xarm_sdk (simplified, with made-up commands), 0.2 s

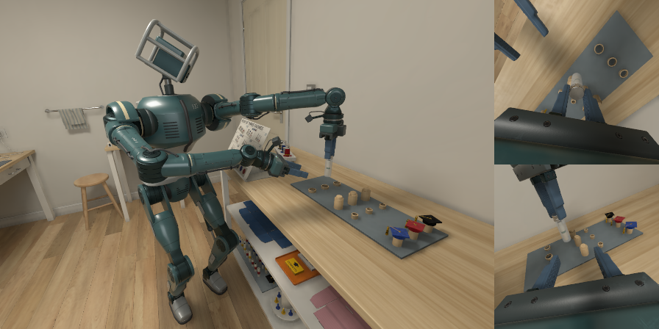R 564 207 174, 56 75 -35, 80 -60 -2, 65. L 612 322 217, 0 0 -100, -13 99 0, 26. Base. Camera 992 -440 484, -70 63 -34, 68 73 -5
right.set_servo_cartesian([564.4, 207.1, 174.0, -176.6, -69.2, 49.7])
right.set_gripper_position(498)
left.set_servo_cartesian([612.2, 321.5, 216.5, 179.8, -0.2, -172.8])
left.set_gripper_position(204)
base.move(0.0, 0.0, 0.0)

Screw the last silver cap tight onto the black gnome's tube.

right.set_servo_cartesian([589.1, 236.2, 171.8, -176.5, -69.8, 47.3])
left.set_servo_cartesian([618.3, 286.8, 216.5, 180.5, -0.2, -169.3])
left.set_gripper_position(129)
